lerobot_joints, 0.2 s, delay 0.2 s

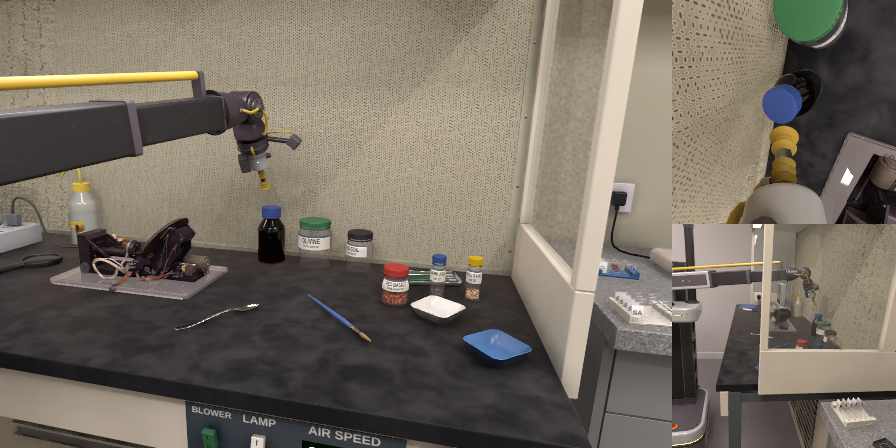R joints -74 97 191 191 0 -74 56, 309 896 186, 11 38 -92, 33 -88 -33, 40. Torso joints 652. Camera 613 -92 337, -13 97 -22, 99 14 3
{"j1.pos": -73.9, "j2.pos": 97.4, "j3.pos": 191.2, "j4.pos": 190.9, "j5.pos": -0.1, "j6.pos": -73.9, "j7.pos": 55.8, "grip.pos": 100, "t1.pos": 652.0}

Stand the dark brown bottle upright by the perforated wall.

{"j1.pos": -73.5, "j2.pos": 98.9, "j3.pos": 138.6, "j4.pos": 138.3, "j5.pos": -0.1, "j6.pos": -59.6, "j7.pos": 55.4, "grip.pos": 100, "t1.pos": 652.0}
